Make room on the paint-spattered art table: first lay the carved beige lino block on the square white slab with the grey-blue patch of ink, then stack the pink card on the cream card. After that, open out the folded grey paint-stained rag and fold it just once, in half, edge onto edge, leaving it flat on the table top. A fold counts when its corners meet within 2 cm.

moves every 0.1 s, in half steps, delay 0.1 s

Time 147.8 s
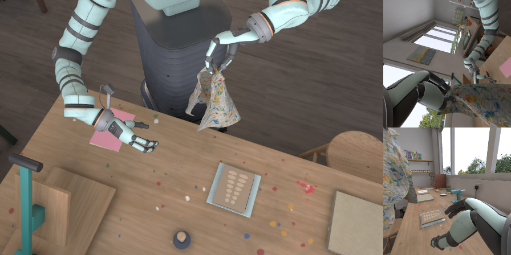C563 R470701347574563522541482411056t512505605i518573606m503573605e398704420 L512645362464578449590543502000t514467603i518454605m504454605e592645435

L502496504500508500500t500488496
hold
hold
L500498503
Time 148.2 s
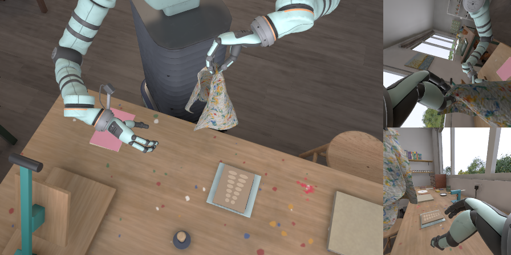C563 R469701347574563522541482411056t512505605i518573606m503573605e398704420 L512645362460578452590542494000t514466603i518454605m504454605e591646434

Le500494500
Lm500506498
hold
hold
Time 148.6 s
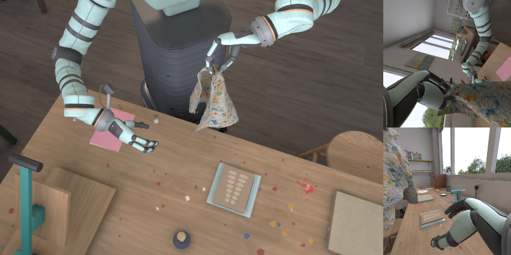C563 R470701347574563522541482411056t512505605i518573606m503573605e398704420 L512645361460578452590542494000t514466603i518454605m504454605e591645434

Lt500488495i499511496
hold
hold
Lt500487495
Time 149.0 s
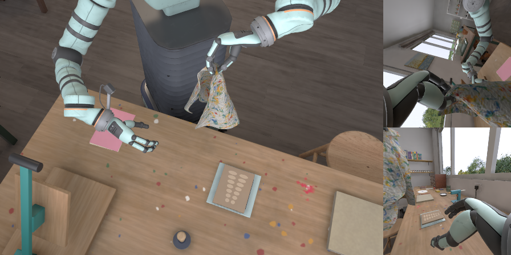C563 R470701347574563522541482411056t512505605i518573606m503573605e398704420 L512645361460578452590542495000t514467603i518454605m504454605e591645434

hold
Li498511495
Lm500506497
hold
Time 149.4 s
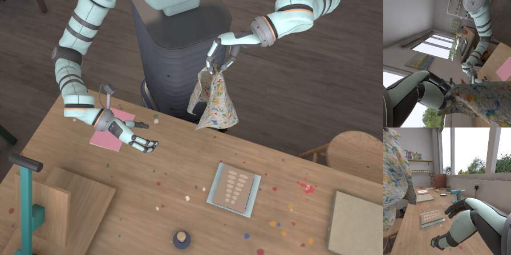C563 R470701347574563522541482411056t512505605i518573606m503573605e398704420 L512645361460578452590542495000t514467603i517454605m504454605e591645434

hold
hold
hold
hold
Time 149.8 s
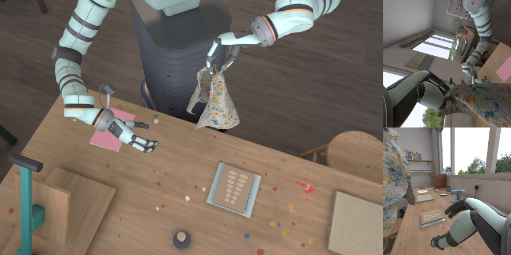C563 R470701347574563522541482411056t512505605i518573606m503573605e398704420 L512645361460578452590542495000t513467603i516454605m503454605e591645434

hold
hold
hold
hold
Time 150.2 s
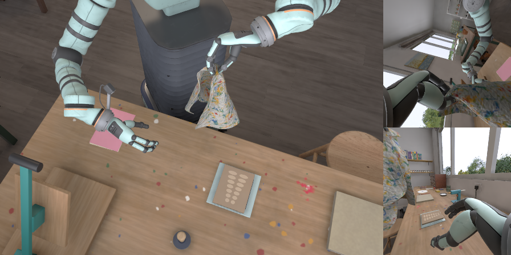C563 R470701347574563522541482411056t512505605i518573606m503573605e398704420 L512645361460578452590542495000t513467603i516454605m503454605e591645434

hold
hold
hold
hold
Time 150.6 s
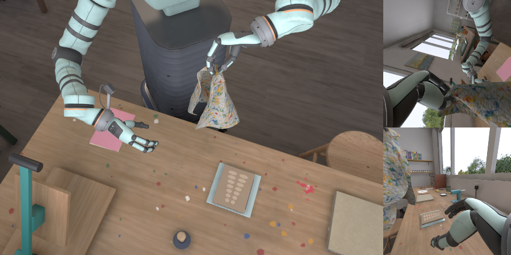C563 R470701347574563522541482411056t512505605i518573606m503573605e398704420 L512645361460578452590542495000t513467603i516454605m503454605e591645434

hold
hold
hold
hold
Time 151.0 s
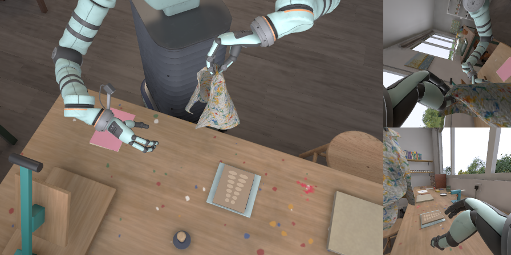C563 R470701347574563522541482411056t512505605i518573606m503573605e398704420 L512645361460578452590542495000t513467603i516454605m503454605e591645434

hold
hold
hold
hold
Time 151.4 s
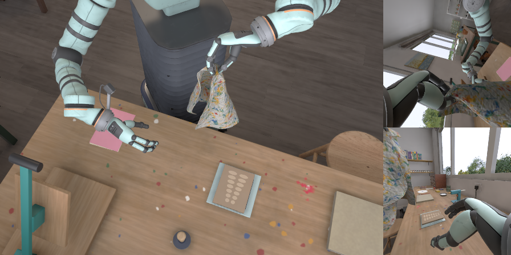C563 R470701347574563522541482411056t512505605i518573606m503573605e398704420 L512645361460578452590542495000t513467603i516454605m503454605e591645434

hold
hold
hold
hold
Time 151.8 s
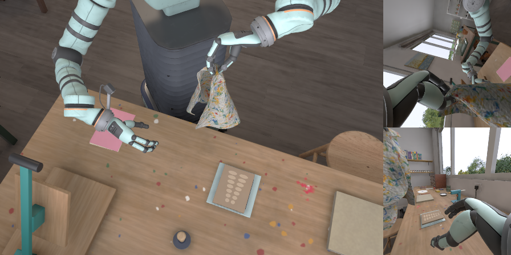C563 R470701347574563522541482411056t512505605i518573606m503573605e398704420 L512645361460578452590542495000t513467603i516454605m503454605e591645434

hold
hold
hold
hold
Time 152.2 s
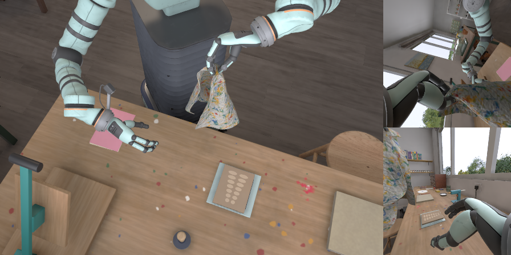C563 R470701347574563522541482411056t512505605i518573606m503573605e398704420 L512645361460578452590542495000t513467603i516454605m503454605e591645434

hold
hold
hold
hold
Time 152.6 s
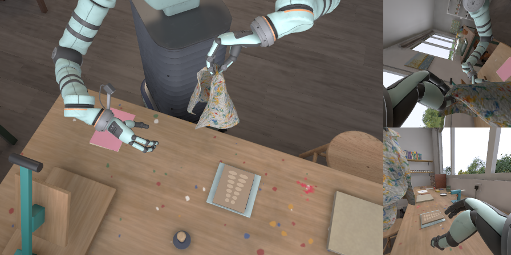C563 R470701347574563522541482411056t512505605i518573606m503573605e398704420 L512645361460578452590542495000t513467603i516454605m503454605e591645434

hold
hold
hold
hold
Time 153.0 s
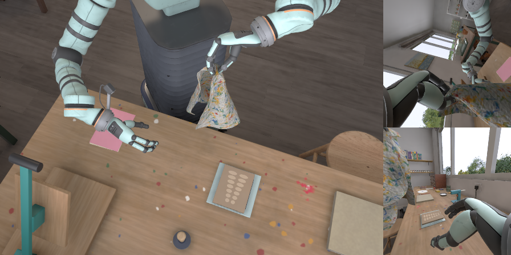C563 R470701347574563522541482411056t512505605i518573606m503573605e398704420 L512645361460578452590542495000t513467603i516454605m503454605e591645434

hold
hold
hold
R506490502503494500500t500502500i500498500m500496500 L501496506500504500500
R512480501504488501500t500504500i500496500 L501496506499508502500
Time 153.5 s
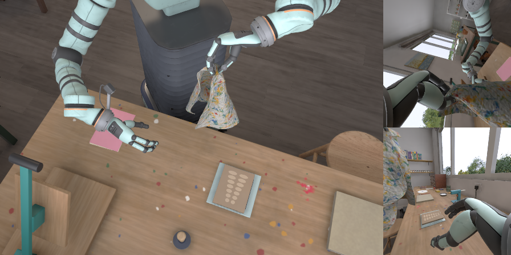C563 R470701347574563522541482411056t512505605i518573606m503573605e398704420 L512645361460578452590542495000t513467603i516454605m503454605e591645434

R519466497507478500500m500496500 L500498503499516502500
R526454494508468499500t500503500i500497500 L499498504500522500500
R529448493511462498500t500501500i500499500 L501496506500526500500
R532446496511460498500t501506500i500496500m500497500 L501496506500528500500
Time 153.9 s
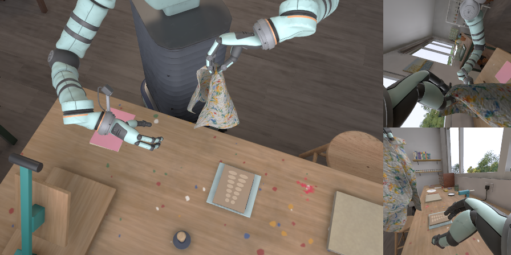C563 R474693346568561541559487420048t513509605i518569606m503569605e400695406 L512645362454578458589543482000t513467603i516454605m503454605e586647431

R534448500510464500500t500500499i500500499m501500500 L501496506500526500500e459508481
R535452505510466500500t500506499i500496499m500498499 L501496506498522499500e457512482
R537458513509470501500t500499500i500501500m500501500 L500498507500520500500
R541462519506472502500 L500498507500518500500e463500484
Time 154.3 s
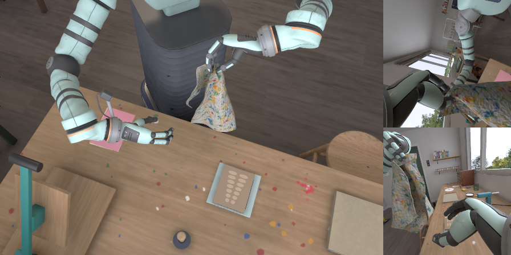C563 R481683347554556563579493439042t513512604i518567605m503567605e408685393 L512645363447578467584543465000t513467603i516454605m503454605e579648428

R544466521506474502500 L501496506500518500500e457500485
R544466521509474501500i500501500 L499496504500518500500
R541466521509474501500 L499498504501518498500e458484488
R537470521506478502500 L501496506501516498500
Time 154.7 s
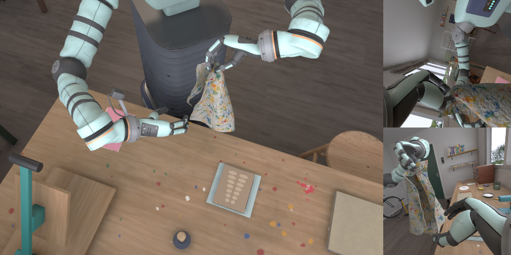C563 R490675351538552576590498456045t513510605i518568605m503568605e417679385 L511645363442578476578543454000t513467603i516454605m503454605e570647425

R529478515506484502500 L501496506498512499500
R519484511503488502500
R509490508 L501498506500502500500
R504494505
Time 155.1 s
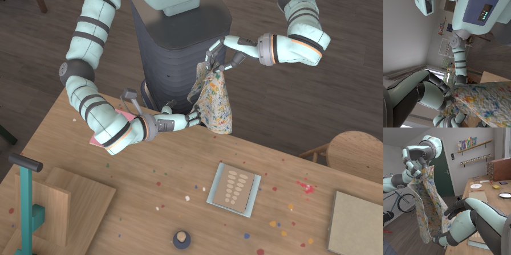C563 R495672354529550582594500467046t513510605i518569605m503568605e421676382 L511645363441578480574542448000t513467603i516454605m503454605e567645424

hold
hold
hold
hold
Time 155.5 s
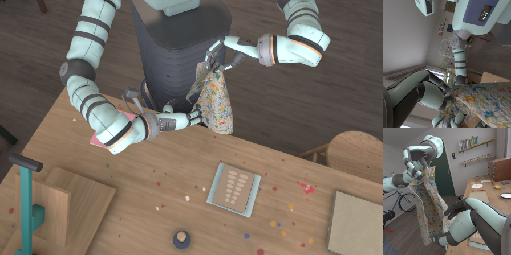C563 R495672354528550582594500467046t513510605i518569605m503568605e421676382 L511645363441578480574543448000t513467603i516454605m503454605e567645424

hold
L501496508
hold
hold
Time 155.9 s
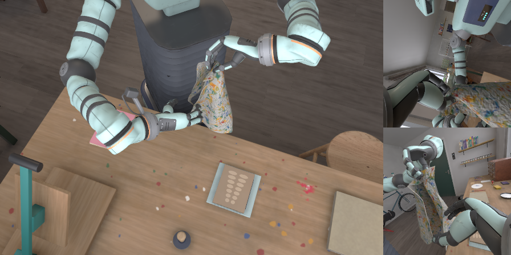C563 R495672354529550582594500467046t513510605i518569605m503568605e421676382 L511645364441578480574543448000t513467603i516454605m503454605e567645424

hold
hold
hold
hold
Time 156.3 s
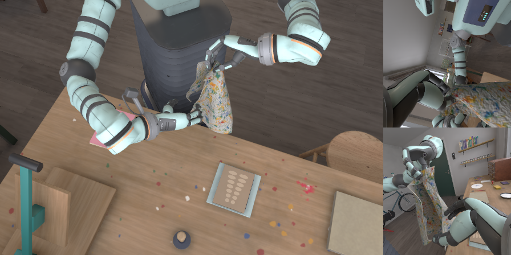C563 R495672354529550582594500467046t513510605i518569605m503568605e421676382 L511645364441578480574543448000t513467603i516454605m503454605e568645424

hold
hold
hold
hold
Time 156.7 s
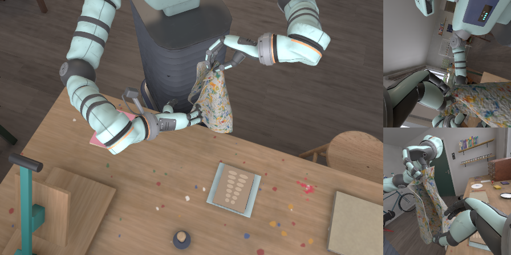C563 R495672354529550582594500467046t513510605i518569605m503568605e421676382 L511645364441578480574543448000t513467603i516454605m503454605e568645424

hold
hold
hold
hold
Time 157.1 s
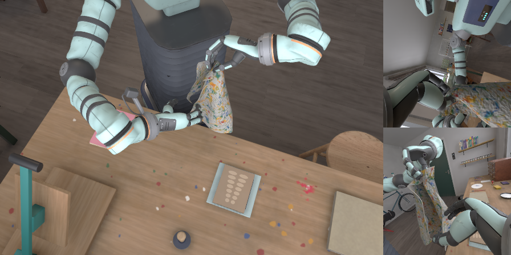C563 R495672354529550582594500467046t513510605i518569605m503568605e421676382 L511645364441578480574543448000t513467603i516454605m503454605e568645424

hold
hold
R496494499
R488492496
R479494495
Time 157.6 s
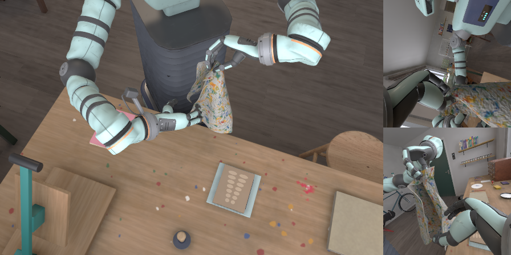C563 R495671354528550582594500467046t513510605i518569605m503568605e421675382 L511645364441578480574543448000t513467603i516454605m503454605e568645424

R474496499
R474500509
R477504518
R492508526
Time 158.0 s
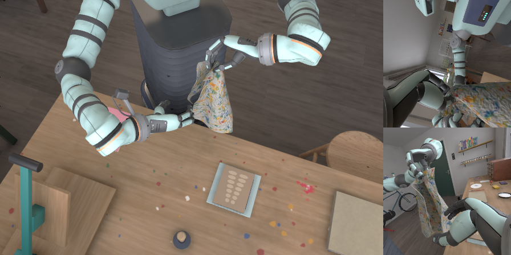C563 R489671353529550582594500467046t513510605i518569605m503568605e418675383 L511645364441578480574543448000t513467603i516454605m503454605e568645424

R505514531
R510514531
R512514532
R513514531
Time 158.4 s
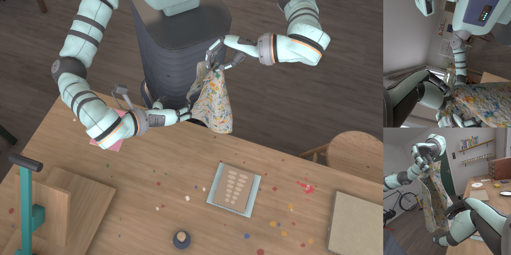C563 R489675359529550582594500467046t513510605i518569605m503568605e414678386 L511645364441578480574543448000t513467603i516454605m503454605e568645424

R515512527501500498500e508526510
R514510525
R516508523
R517508521
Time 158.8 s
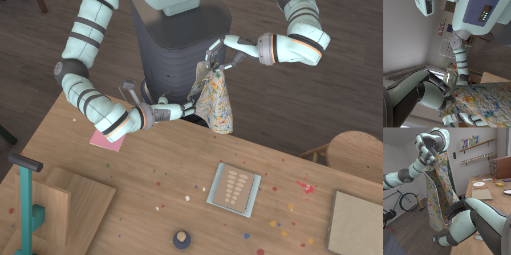C563 R492678364529550582594500467046t513510605i518569605m503568605e414684389 L511645364441578480574543448000t513467603i516454605m503454605e567645424

R517508521
R516508519
R515506517
R511504515
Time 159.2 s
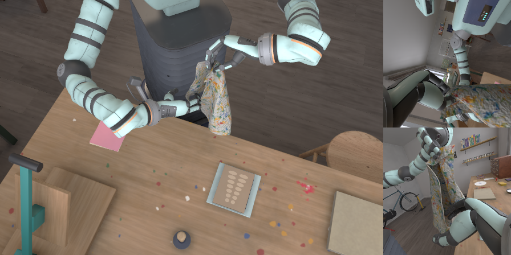C563 R495681368529550582594500467046t513510605i518569605m503568605e414686390 L511645364441578480574543448000t513467603i516454605m503454605e567645424

R509504511
hold
hold
hold
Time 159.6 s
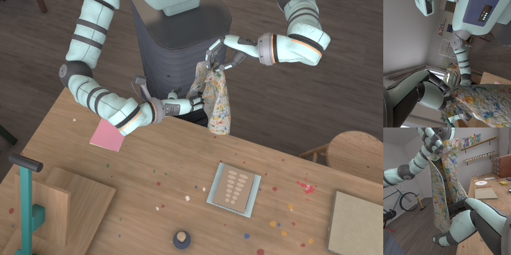C563 R497682370529550582594500467046t513510605i518569605m503568605e415688391 L511645364441578480574543448000t513467603i516454605m503454605e567645424

hold
hold
Ri500499500
Rt500505500i500495500m500495500
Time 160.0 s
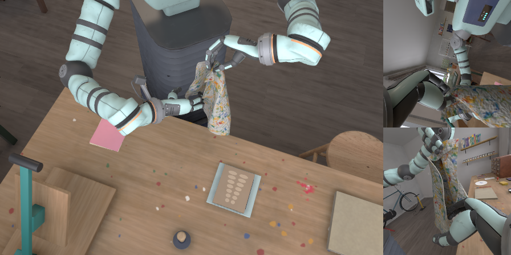C563 R497682370529550582594500467046t513510605i518569605m503568605e415688391 L511645364441578480574543448000t513467603i516454605m503454605e567645424

hold
Ri500495500m500495500
Rt500504500i500495500m500495500
Rt500504500i500495500m500495500
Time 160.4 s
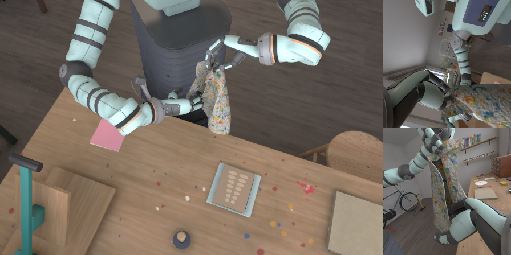C563 R497682370529550582594500467037t513514605i518564605m503564605e415688391 L511645364441578480574543448000t513467603i516454605m503454605e567645424

Rt500504500i500495500m500495500
Rt500505500i500495500m500495500
Rt500505500i500495500m500495500
Rt500505500i500495500m500495500
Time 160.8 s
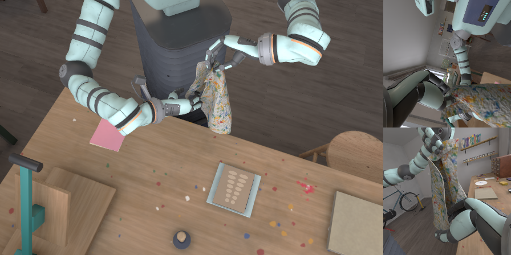C563 R497682370529550582594500467027t513519605i518558605m503558605e415688391 L511645364441578480574543448000t513467603i516454605m503454605e567645424

Rt500505500i500495500m500495500
Rt500505500i500495500m500495500
Rt500505500i500494500m500495500
Rt500506500i500494500m500495500
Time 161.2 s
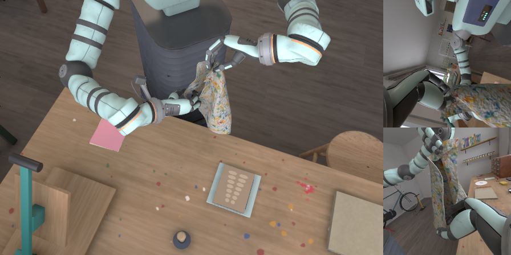C563 R497682370529550582594500467015t513525605i518552606m503552605e415688391 L511645364441578480574543448000t513467603i516454605m503454605e567645424

Rt500506500i500494500m500495500
Rt499506500i500494500m500495500
Rt499506500i500494499m500495500
Rt500506500i500493499m500495500
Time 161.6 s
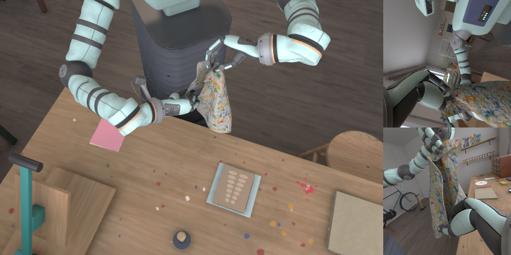C563 R497682370529550582594500467002t513531605i518545606m503546605e415688391 L511645364441578480574543448000t513467603i516454605m503454605e567645424

Rt500508499i500493498m500494499
Rt500505499i500495499
Rt501513496i499492497m501495497
Rt501520493i498488495m501493496
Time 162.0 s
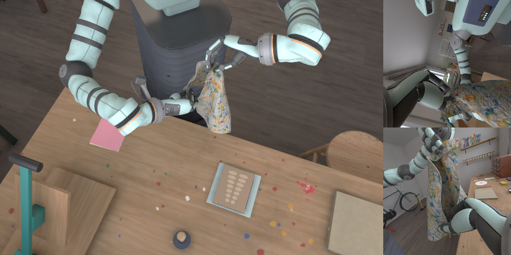C563 R497682370529550582594500467000t513531606i519544606m503543607e415688391 L511645364441578480574543448000t513467603i516454605m503454605e567645424

Rt502525491i498486494m501492496
R502496504
R503498502
R506498502
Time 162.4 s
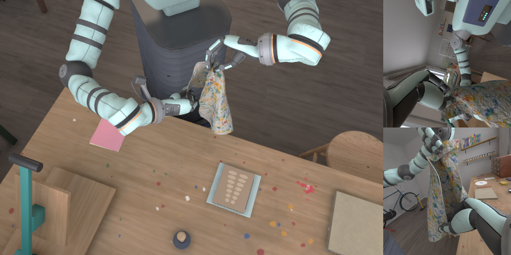C563 R497682370529550582594500467000t511531606i514543605m503542606e415688391 L511645364441578480574543448000t513467603i516454605m503454605e567645424

hold
R505496503
R505498503
R503498502
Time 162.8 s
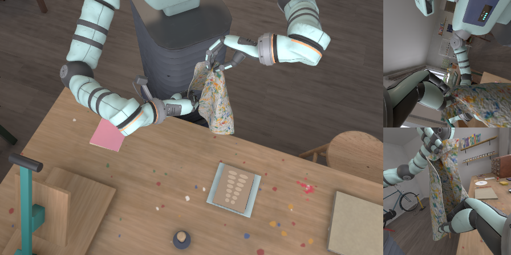C563 R498682370529550582594500467000t511531606i514543605m503542606e416688390 L511645364441578480574543448000t513467603i516454605m503454605e567645424

R504498501
hold
R505498503
R505496503
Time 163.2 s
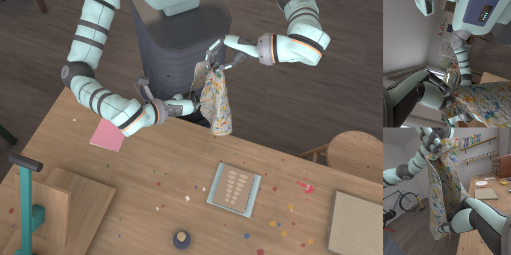C563 R499682370529550582594500467000t511531606i514543605m503542606e416688390 L511645364441578480574543448000t513467603i516454605m503454605e567645424

R503496502
R503498502
R503498502
hold
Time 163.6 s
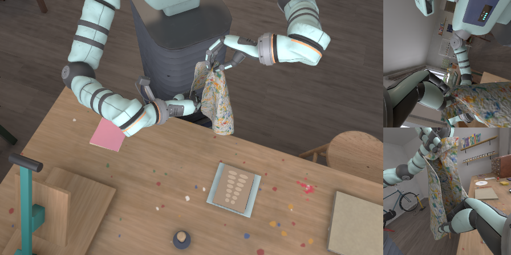C563 R500682370529550582594500467000t511531606i514543605m503542606e417688390 L511645364441578480574543448000t513467603i516454605m503454605e567645424

hold
hold
hold
hold
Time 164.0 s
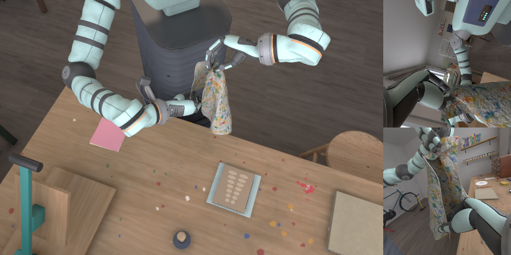C563 R500682370529550582594500467000t511531606i514543605m503542606e417688390 L511645364441578480574543448000t513467603i516454605m503454605e567645424

hold
hold
hold
hold
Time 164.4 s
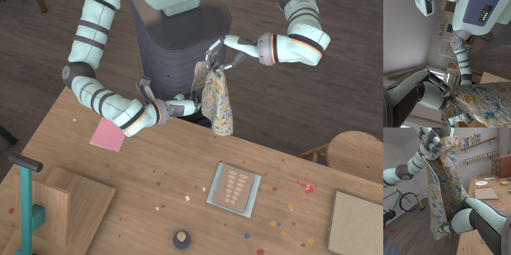C563 R500682370529550582594500467000t511531606i514543605m503542606e417688390 L511645364441578480574543448000t513467603i516454605m503454605e567645424

hold
R493496500496504502500 L501498506500494500500
R483494496489510505500 L501500506501486498500
R470492491484516509500 L503504507502474497500e526542508
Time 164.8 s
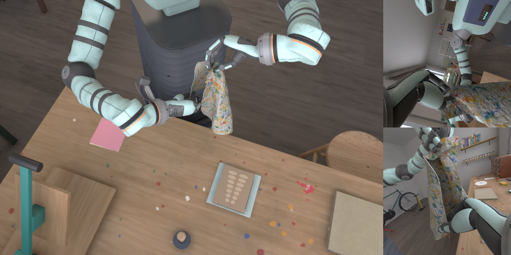C563 R499682369530551581594500466000t511531606i514543605m503542606e416688390 L511645364441578479575543449000t513467603i516454605m503454605e568646424

R460490484479520510500 L503506507504464498500
R457486475478518511500 L504506505504458498500
R458484466476516513500e476478500 L502506504505454496500
R463484459475516514500 L502506504505454496500
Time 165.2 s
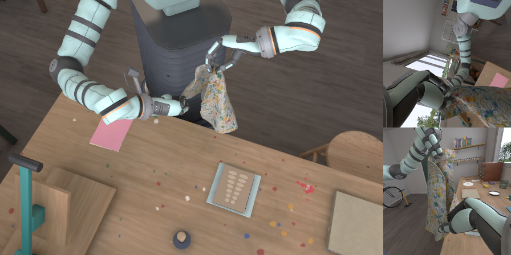C563 R490681363536566566588500452000t511531606i514543605m503542606e406683392 L512647364452581466588541476000t513467603i516454605m503454605e579657429

R465484456477514516500 L502508504505454496500
R468482456477512516500 L502508504505456496500
R472482453477510516500 L500508503505456496500e521504512
R478482451477506516500 L502508501507454497500
